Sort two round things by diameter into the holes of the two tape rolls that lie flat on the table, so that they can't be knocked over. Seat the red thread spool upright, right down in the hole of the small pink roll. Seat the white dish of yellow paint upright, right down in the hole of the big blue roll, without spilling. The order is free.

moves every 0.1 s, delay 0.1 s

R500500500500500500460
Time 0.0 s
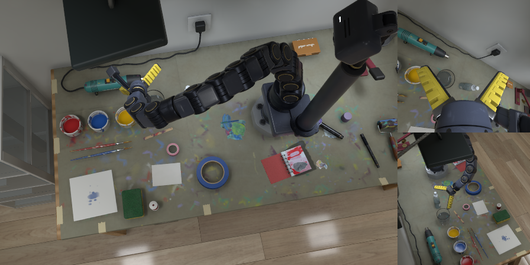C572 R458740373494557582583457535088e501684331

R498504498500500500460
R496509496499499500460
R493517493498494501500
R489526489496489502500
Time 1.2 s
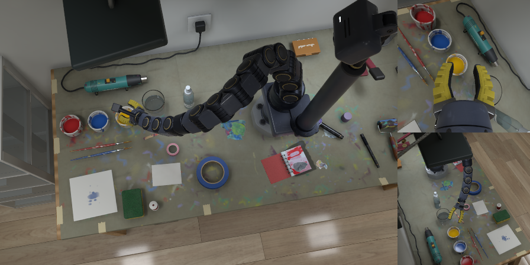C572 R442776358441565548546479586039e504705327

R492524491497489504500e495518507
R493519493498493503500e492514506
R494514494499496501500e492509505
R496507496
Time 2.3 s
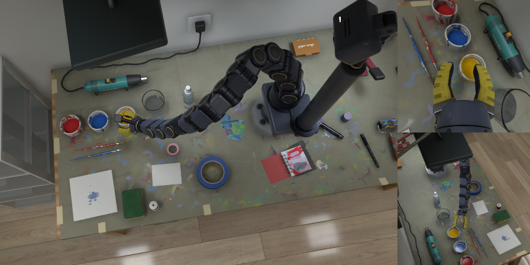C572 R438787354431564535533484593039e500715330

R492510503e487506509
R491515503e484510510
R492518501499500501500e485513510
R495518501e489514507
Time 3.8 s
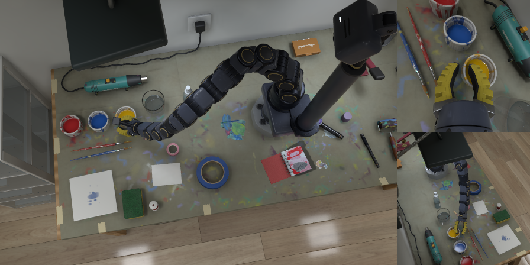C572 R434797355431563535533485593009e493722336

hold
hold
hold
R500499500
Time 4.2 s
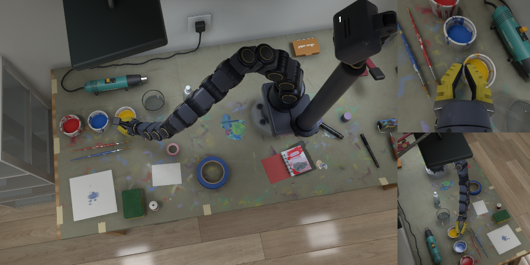C572 R434797355431563535533485593001e493722335

R500496500
R500492500
R500488500
R500488500
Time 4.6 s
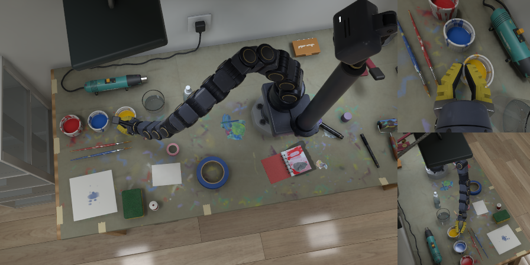C572 R435794355431563535533485593000e493720335

R500490499
R500493500501500500500
hold
hold
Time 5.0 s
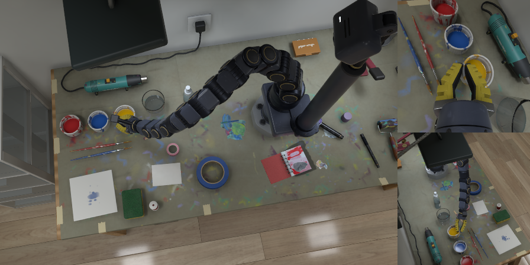C572 R435791355431563535533485593000e494717334

R500500500
hold
R501497499
R503492496
R508490491
R514492484
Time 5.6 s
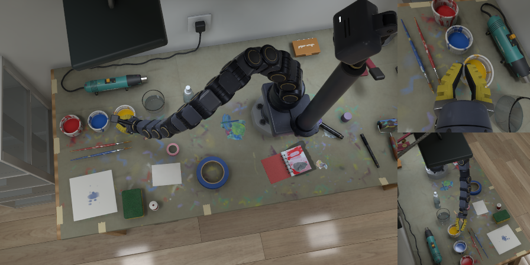C572 R435788354431563535533485593000e495716332

R519494476501498500500
R524496469501497500500
R528498466501497499500e526496467
R530499465501496499500e527497467
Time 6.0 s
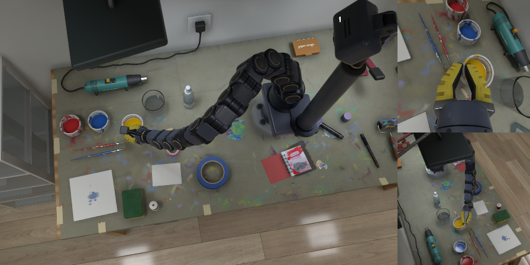C572 R445786343430563534530484594000e504714321

R532499464501495499500e532499469
R534499466501495499500e536500470
R535499469501495500500e537500473
R537499471502495500500e539500475
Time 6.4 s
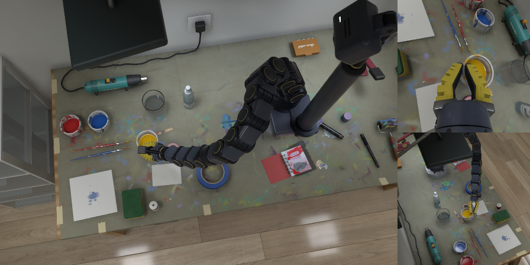C572 R459786327428563529523482596000e519713307

R539498475502495500500
R540498477501495500500
R542498480502496499500
R544499483502496499500
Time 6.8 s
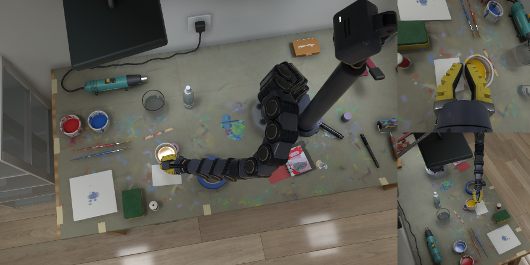C572 R476785317426562525516480597000e539714297

R546499485501495499500
R546499488502495499500
R545500488502496500500
R544500489502496500500
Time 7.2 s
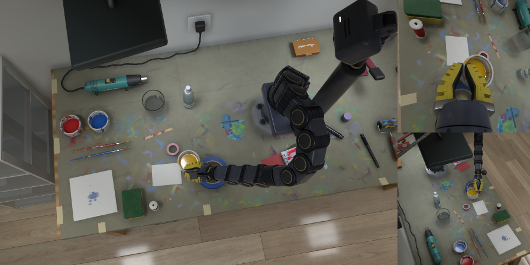C572 R496784310425563521508478597000e561714292

R539502490501497500500
R532506490501498499500
R524508491
R515507493
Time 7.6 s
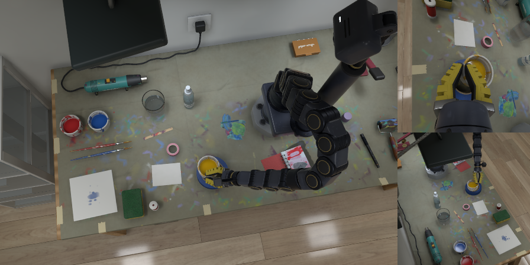C572 R512786306424563518504477597000e576714291

R508505496
R503502498
hold
hold
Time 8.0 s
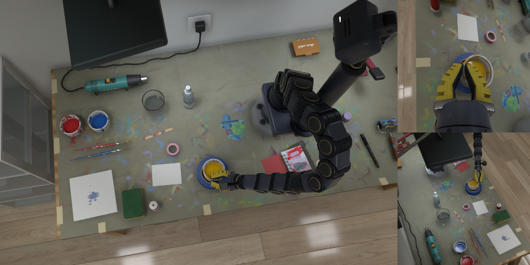C572 R515788304424563518504477597000e578714289

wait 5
Re498499499
Re494498497
Re492496496
Re491496496
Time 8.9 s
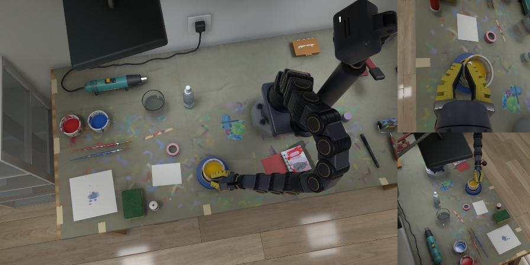C572 R515788304424563518504477597000e576713289

R500499500500500501500e490496496
Re489496497
Re487496497
Re486495498
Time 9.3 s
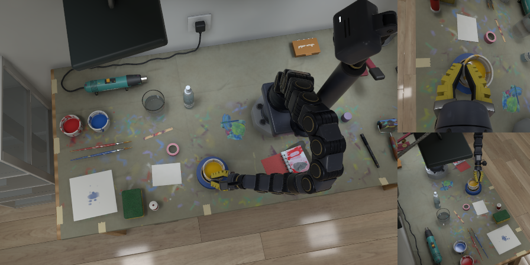C572 R515788304424562518504477597000e572712287

R499501500
R498502500
R498503501
R499504501
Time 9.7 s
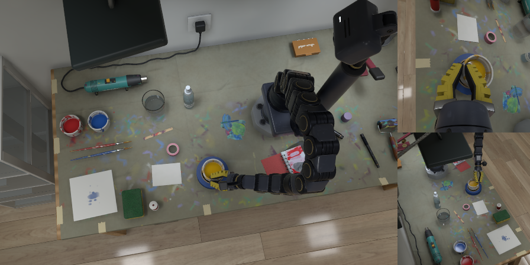C572 R515788304424562518504477597000e568711287

R500504501
R500504500
R500505500
R500505500e496504498
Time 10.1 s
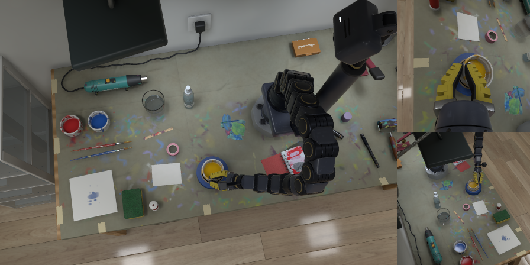C572 R515790304424562518504477597000e568713286

R500504500
R500504500
R500505500
R500505500
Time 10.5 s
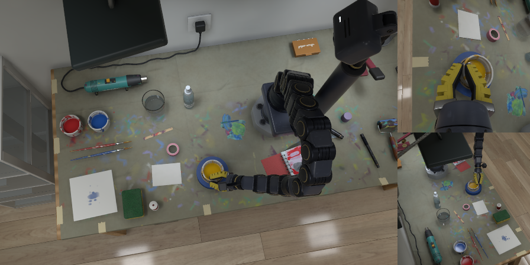C572 R515792304424562518504477597000e568715286

R500504500497500500500
R500504500493499500500
R501504501490499500500
R501504501488500500500e529516514
